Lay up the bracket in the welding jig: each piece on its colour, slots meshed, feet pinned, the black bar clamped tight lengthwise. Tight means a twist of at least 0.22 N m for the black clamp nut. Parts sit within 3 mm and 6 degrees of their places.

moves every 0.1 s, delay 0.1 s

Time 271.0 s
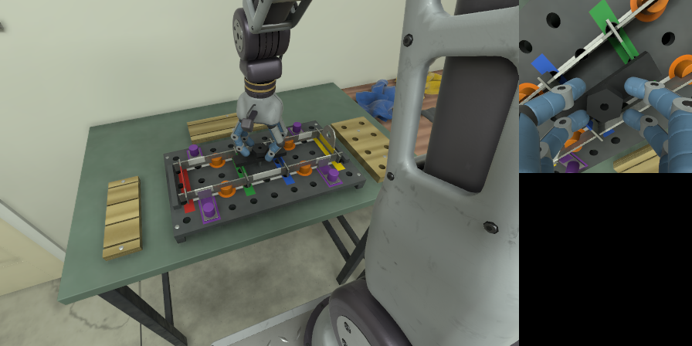C548 R497600357500600500401500517037t519473647i518527647m482526646r482474646e523474292

R500500500500444500500
R500500500500444499500
R500500500500444499500
R500500500500444500500
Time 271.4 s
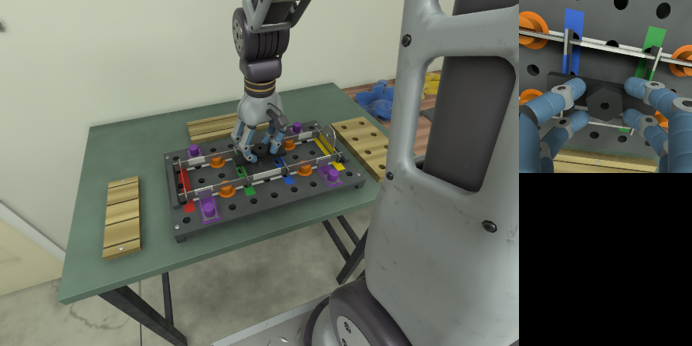C548 R497600357500600499421500439037t519473647i518527647m482526646r482474646e523474292

R500500500500443500500
R500500500500443500500
R500500500500448500500
R500500500500467500500
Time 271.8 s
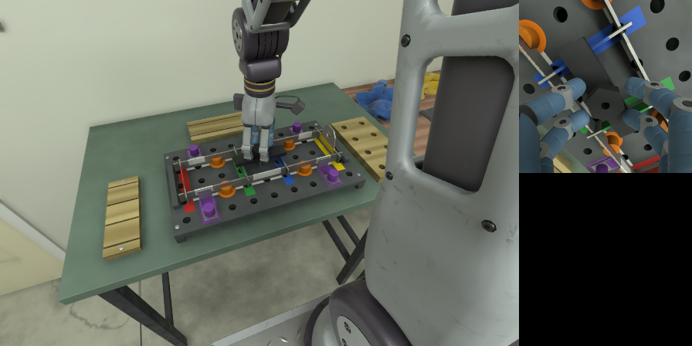C548 R497600357500600499491499400037t519473647i518527647m482526646r482474646e523474292

hold
hold
R500500500501500500500
hold
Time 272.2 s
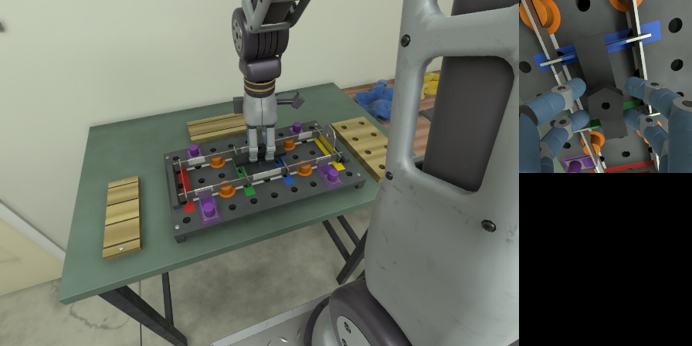C548 R497600357500600499511499401037t519473647i518527647m482526646r482474646e523474292

R500500500500500500500
Rt499502500i500498500m500499500r500501500
Rt499505500i500495500m500495500r500504500
Rt500508500i500492500m500492500r500508500
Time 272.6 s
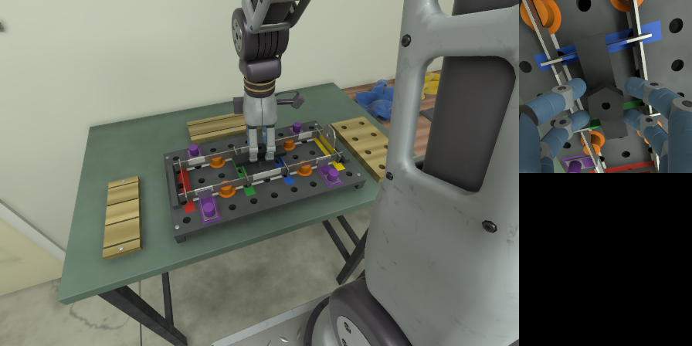C548 R497600357500600500511500401035t518474647i518526646m482526646r482474646e523474292

Rt500510500i500490500m500489500r500510500
Rt500502499i500496499m500497499r500503499
Rt500505498i500492497m500493497r500506498
Rt500509496i500487495m500488495r500511496
R500500500i500487495r500511496
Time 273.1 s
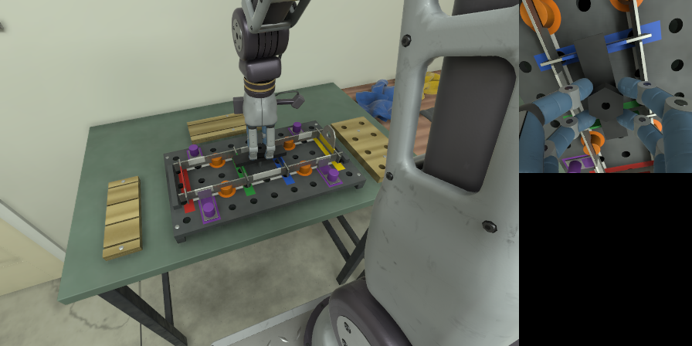C548 R497600357500600500511500401023t518481646i518520646m482519646r482481646e523474292

Rt500507498i500490497m500492498r500507498
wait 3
R500500500500504500500
R500500500500523500500
R500500500500544500500
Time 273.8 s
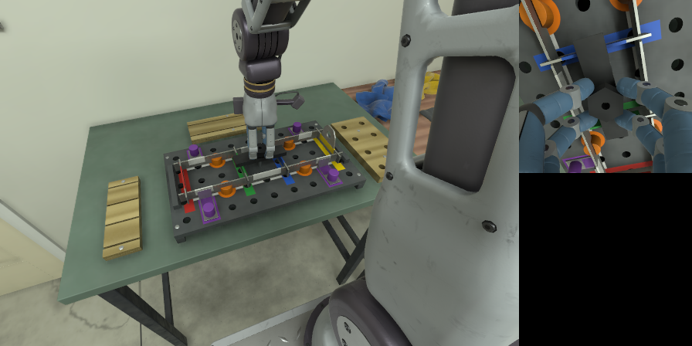C548 R497600357500600500509500400022t519482646i518519646m482517646r482483645e523474292

R500500500500554500500
R500500500500556501500t500508497i500489496m500493497
R500500500500556501500t500509497i500487496m500491497r500509497
R500500499500556500500t499510496i500486495m500490496r500510496
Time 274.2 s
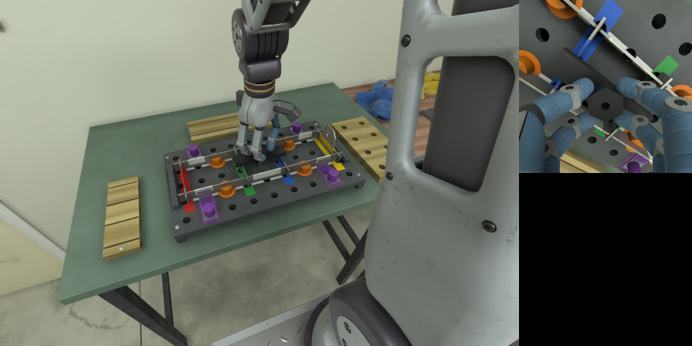C548 R497600357500600500441500419021t519481646i518519646m482516646r482483645e523474292

R500499499499556500500t499511496i500485495m500489496r500511496
R500499499499556501500m500490496
R500499499500556501500
R500499499500556500500
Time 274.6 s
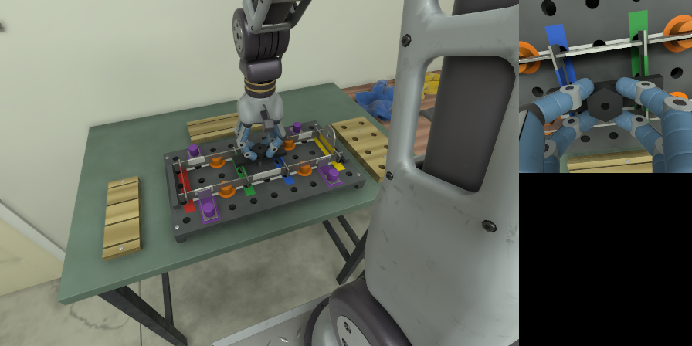C548 R497600357500600500401500488021t519481646i518518646m482516645r482483645e523474292

R500499499500556500500
R499499499500557501500
R499499499500557501500
R499499499500556501500
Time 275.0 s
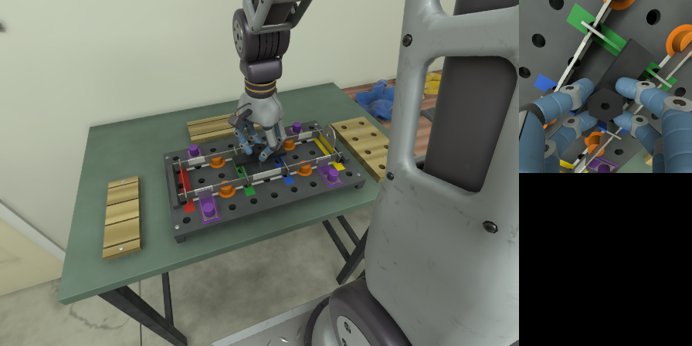C548 R497600357500600500424500565021t518481646i518518646m482516645r482483645e523474292

R499499500500556500500
R499499500500556500500
R498499500500556501500
R498499500500556501500
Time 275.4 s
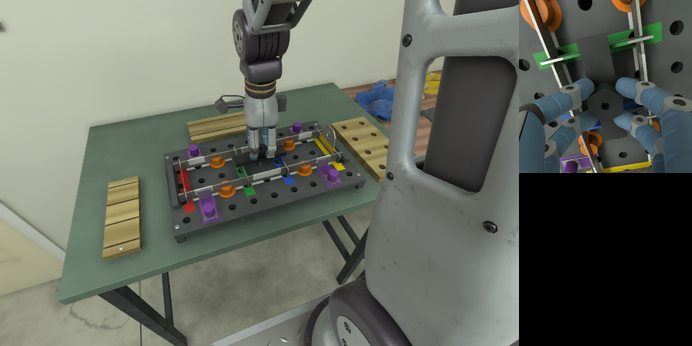C548 R497600357500600500496500600021t518482646i518518646m482516645r482484645e523474292

R498499500500557500500
R498499501500557500500
R499499501501556500500
R499499501501556500500
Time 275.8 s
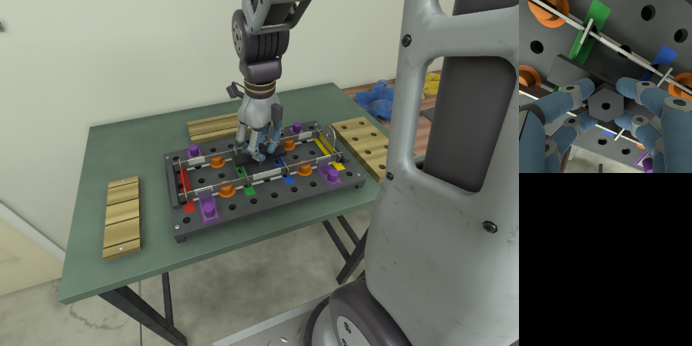C548 R497600357501600500571500570020t518482646i518518646m482516645r482484645e523474292

R499499501500556501500
R499499501500556501500
R499499501500556500500
R499499501500556500500
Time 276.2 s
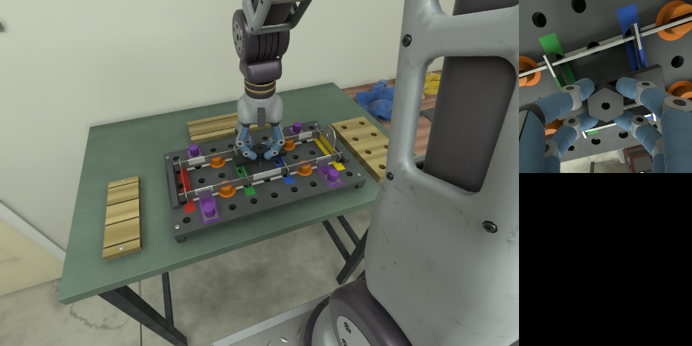C548 R497600357500600500600500495021t518482646i518519646m482516645r482484645e523474292

R500499501500556500500
R500499501500553500500
R500499501500534500500i500485493
hold
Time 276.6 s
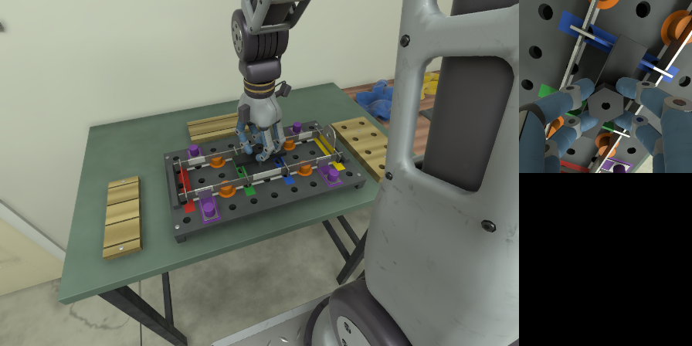C548 R497600357501600499566499425021t518482646i518519646m482516645r482484645e523474293

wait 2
Rt500505498i500492497m500495498r500505498
R500498500t500499500i500500501m500499500r500501500
Ri500501500m500501500r500499500
hold
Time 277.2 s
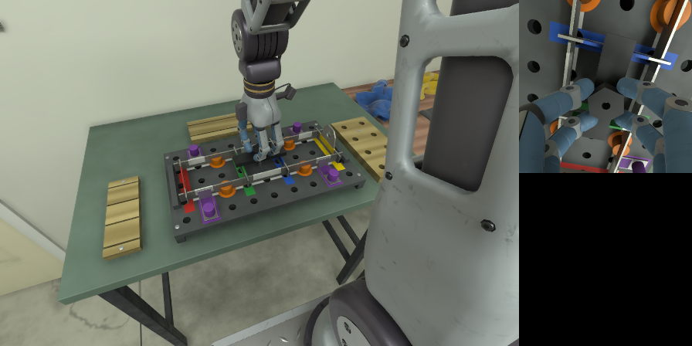C548 R497600357501600499557499418023t519481646i518520646m482517646r482484646e523474293

Rt500499500m500501500r500499500
Ri500500499r500499500
Rt500495500i500504500m500505500r500495500
Rt500494500i500507500m500508500r500491500
Ri500506500m500509500
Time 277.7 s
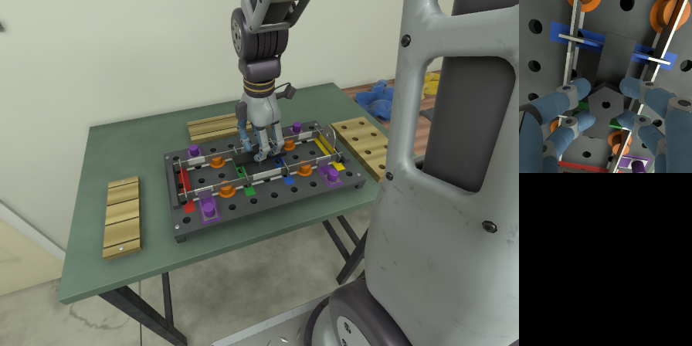C548 R497600357501600500557499418030t519477647i518523646m482521646r482480646e523474292

Rt500498500i500502500m500505500
Rr500499500
Rm500500501r500500501
R500500500500488500500
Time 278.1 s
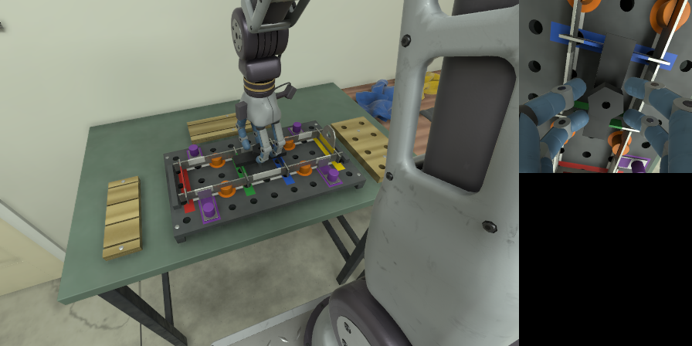C548 R497600357501600500557499418037t519474647i518527646m482527646r482474646e523474292

R500501500500465500500
R500501500500448500500
R500500500500442500500
R500500500500441500500
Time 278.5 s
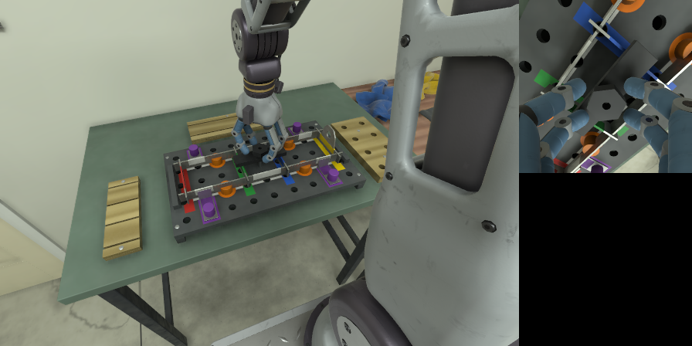C548 R497600357501600500592499460037t519474647i518526646m482527647r482474647e523474292

R500500500501441500500
R500500500501442500500
R500499500500442500500
R500500500500441499500
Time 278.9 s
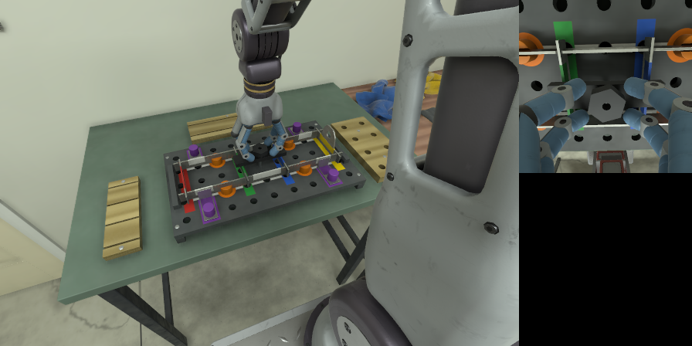C548 R497600357500600501590500543037t519474647i518526646m482527647r482474647e523474292

R500500500500441499500
R500500500500441500500
R501500500500442500500
R501500500500442500500
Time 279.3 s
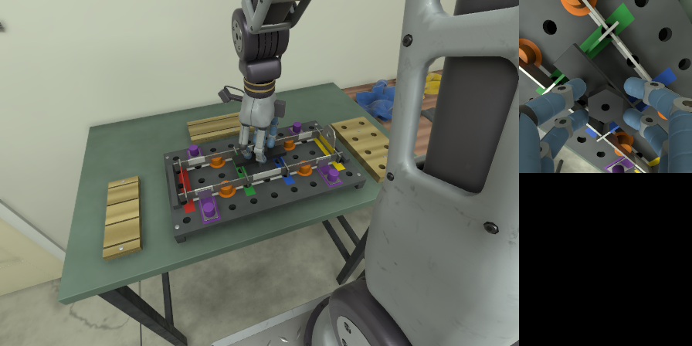C548 R497600357500600501525499597037t519474647i518526646m482527647r482474647e523474292

R500500500500441500500
R500500500500441499500
R500500500500442499500
R500500500500442500500
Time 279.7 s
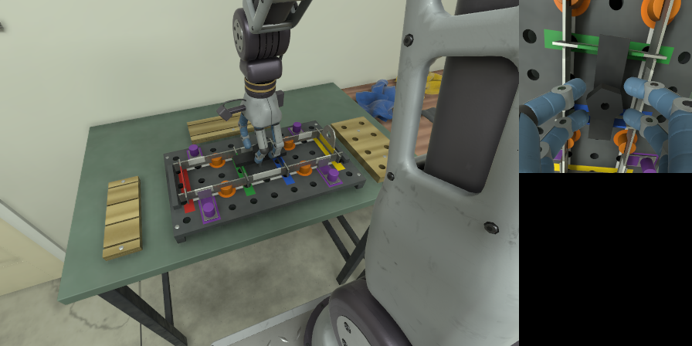C548 R497600357500600500443500582037t519474647i518526646m482527647r482474647e523474292

R500500500500441500500
R500500500500441500500
R500500501500442499500
R500500501500442499500
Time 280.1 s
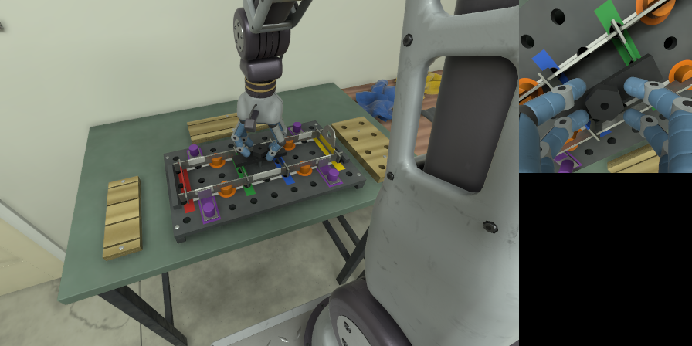C548 R497600357499600500401500510037t519474647i518526646m482527647r482474647e523474292

R500500500500441500500
R500500500500454500500
R500500500500477500500
hold
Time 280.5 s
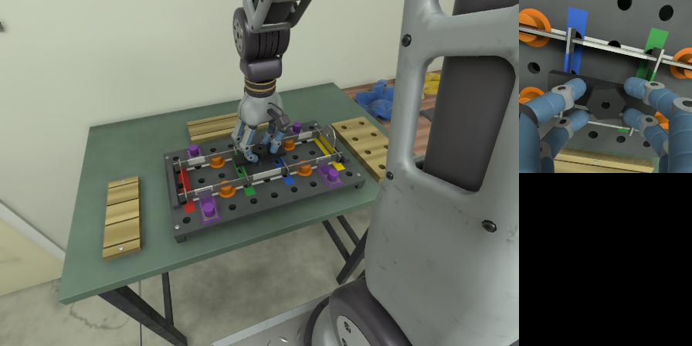C548 R497600357500600500419500442037t519474647i518526646m482527647r482474647e523474292

hold
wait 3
R500501500
hold
hold
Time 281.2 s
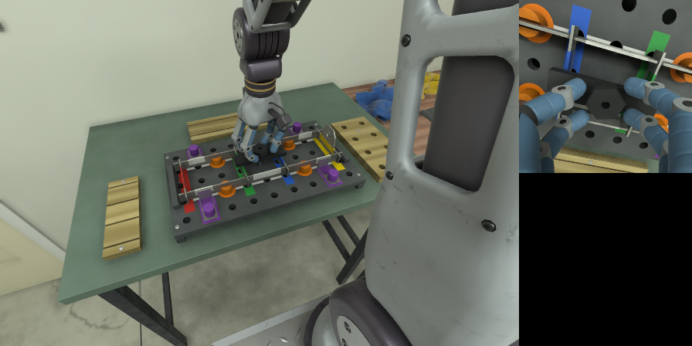C548 R497600357500600499420500440037t519474647i518526646m482527647r482474647e523474293

hold
Rt500503500i500498501m500496500r500504500
Rt500507500i500494501m500492500r500508500
Rt500510500i500491500m500489500r500510500
Rt500505500m500494500r500506500
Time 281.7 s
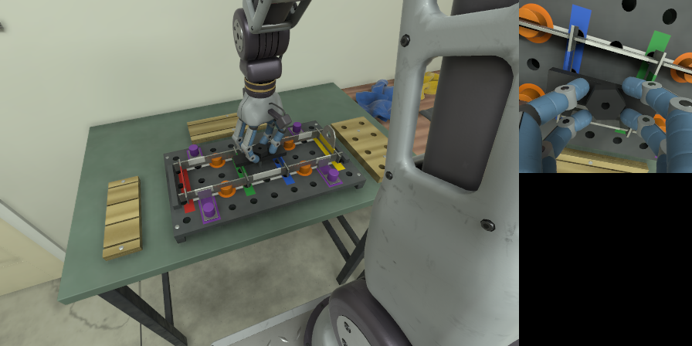C548 R497600357500600499420500440029t519478647i518523647m482522647r482479647e523474293

Rt499500500i500494500m500494500r500506500
Rt500505498i500494498m500493497r500507497
Rt500513495i500484494m500483493r500516493
Rt500515495i500481492m500481492r500519492
Rm500484493r500516493
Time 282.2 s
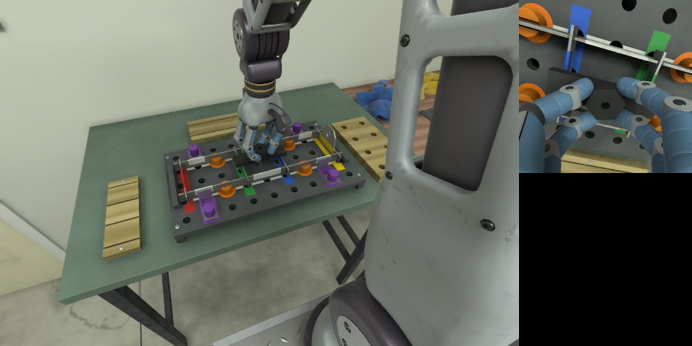C548 R497600357500600499420500440021t519481646i518519647m482515646r482485646e523474293

Rt500514495i500481492m500485494r500514494
Rt500516494i500478491m500483493r500516493
Rt499517493i500476489m500480491r500519492
R500500499500513500500t499519492i500473488m500478490r500521491
R500500499500535500500
R500499499500552500500m500479490
R500499499500558501500t499518492i500474488
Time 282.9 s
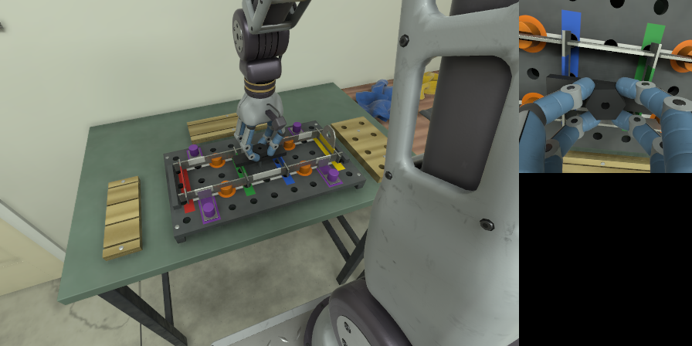C548 R497601357500600499408500460020t519482646i518518646m482513645r482487645e523474293

R500500499500558501500
R500499499500558500500
R499499499500559500500
R499499499500559501500
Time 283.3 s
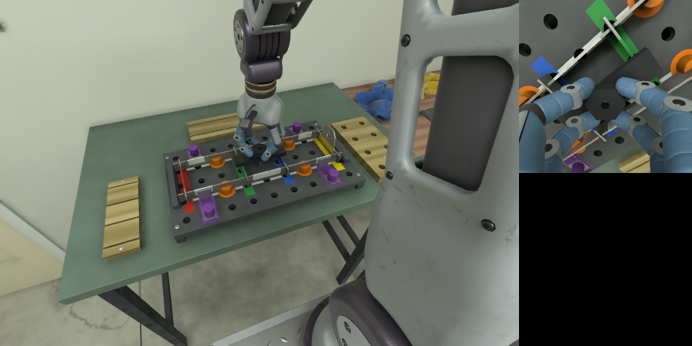C548 R497601357500600500409500542020t519482646i518518646m482513645r482487646e523474293

R499499499500558501500
R499499499500558500500
R498499500500559500500
R498499500500559501500t499519492m500480491
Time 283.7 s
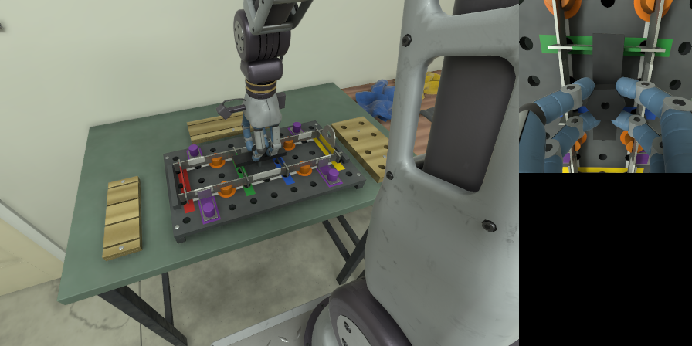C548 R497601357500600500471500596020t519482646i518518646m482513645r482487645e523474292

R498499500501559501500
R498499501501559500500
R498499501500558500500
R498499502500558501500t499517492m500478489r500521489
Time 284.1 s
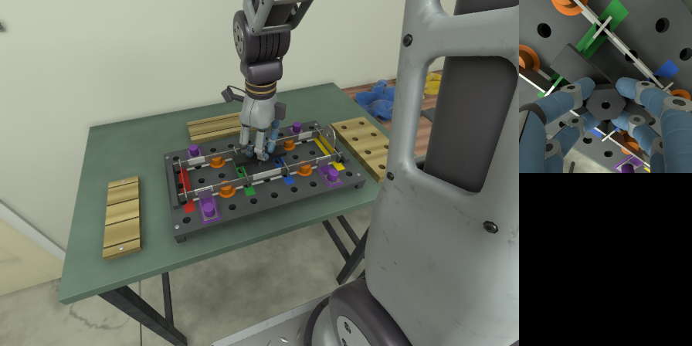C548 R497601357501600500553500585019t519483646i518518646m482513645r482488645e523474292

R498499502500553501500
R498499502500543501500
R498498503500533500500
R498498503500525500500t499518492m500481490r500517491
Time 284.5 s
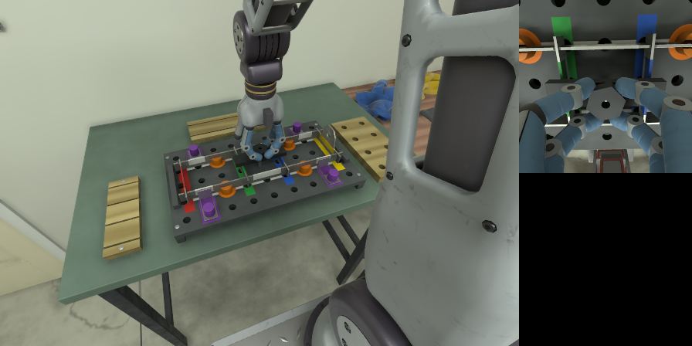C548 R497601356500600499596500528019t519483646i518518646m482511645r482491644e523474292

R499498504500517500500
R499498504
hold
R499498504501503501500m500481491r500515492
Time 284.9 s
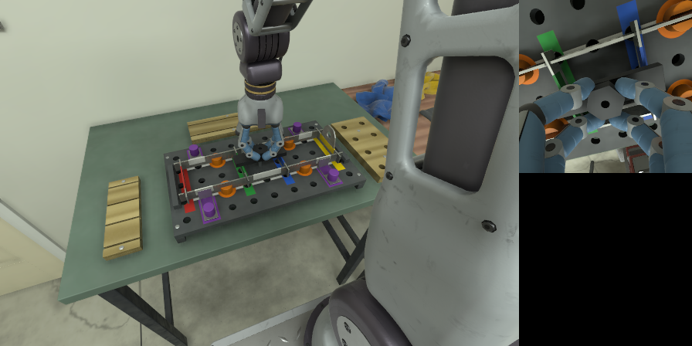C548 R497601356501600499600500506019t519482646i518517646m482511644r482492644e523474293

hold
hold
Rt500509496i500487495m500490496r500508496
R499497504t500501500i500499500m500499500r500501500
R499497504500503500500t500499500i500501500m500501500r500499500
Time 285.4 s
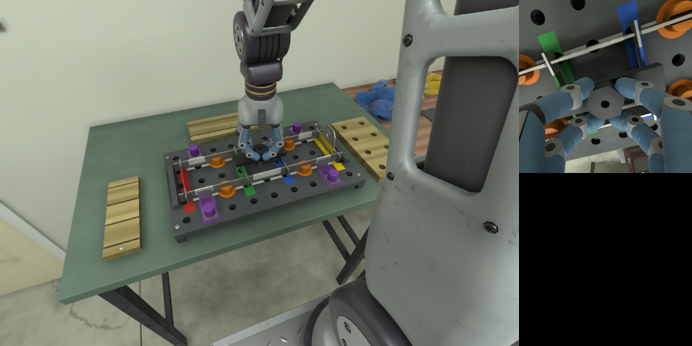C548 R497601356500600500600500506020t519482646i518517646m482511644r482492644e523474292

hold
Rt500500499i500500499m500500499r500499499
Rm500501500r500498500
Rt499496500i500504500m500505500r500493500
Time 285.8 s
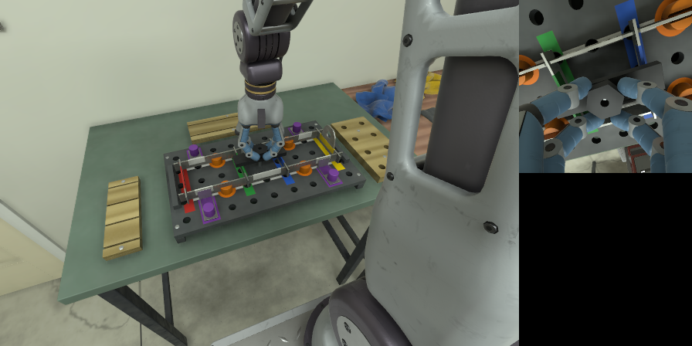C548 R497601356500600499600500504025t520479646i518520646m482513645r482491644e523474292

Rt499492500i500508500m500512501r500483501
Rt498492500i500509500r500479501
Rt499496500i500504500m500508501r500481501
Rt500501500i500500501m500504501r500494501
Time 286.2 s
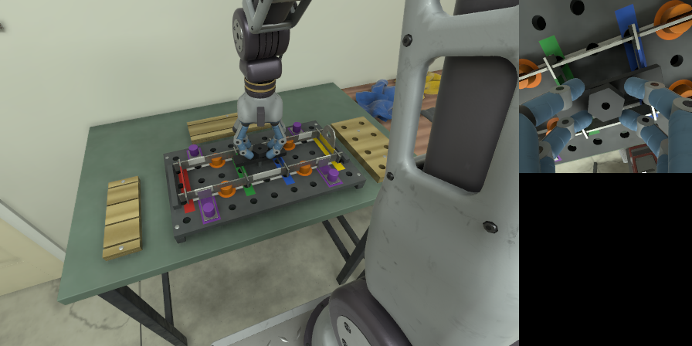C548 R497600357500600500600500503040t518471646i518528646m482523646r482474645e523474292

Ri500498500r500501501
Rt500502500r500504500
Ri500499500m500501500r500503500
hold
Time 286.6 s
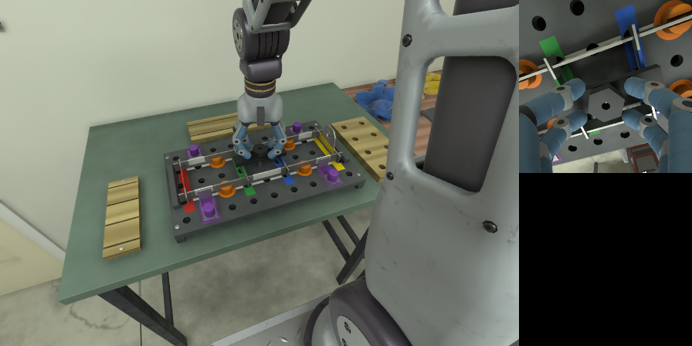C548 R497600357500600500600500503037t518473646i518526646m482526646r482473646e523474292

hold
R500486500
R500471500
R500454500
R500445500
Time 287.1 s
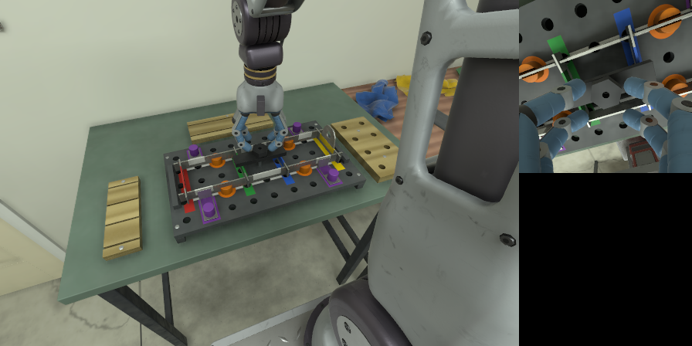C548 R497592357500600500600500503037t518473646i518526647m482526646r482473646e524473288

R500449499
R500463500
R500481500
R500494500
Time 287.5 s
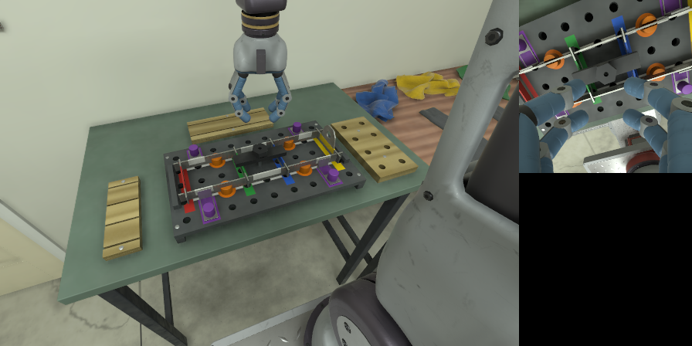C548 R497573357500600500600500503037t518473646i518526647m482526646r482473646e528470278

hold
hold
hold
hold
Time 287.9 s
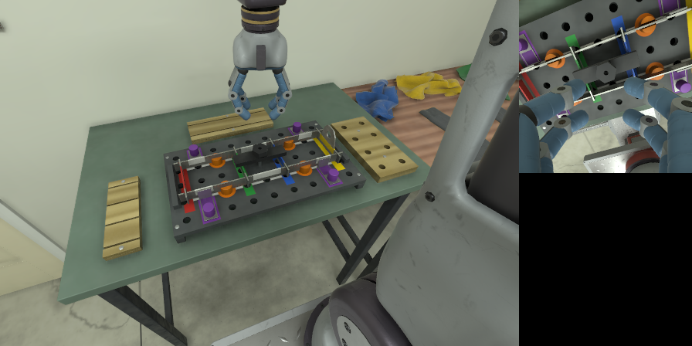C548 R497573357500600500600500503037t518473646i518526647m482526646r482473646e529470278

hold
hold
hold
hold
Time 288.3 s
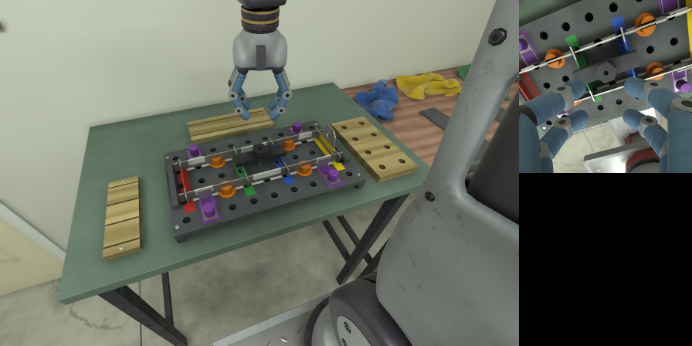C548 R497573357500600500600500503037t518473646i518526647m482526646r482473646e529470278

hold
hold
hold
hold
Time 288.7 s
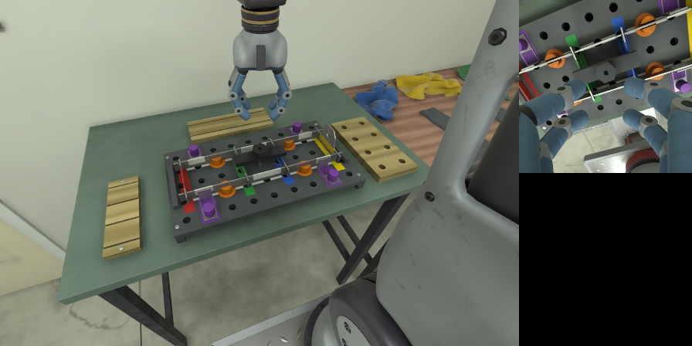C548 R497573357500600500600500503037t518473646i518526647m482526646r482473646e529470278

done
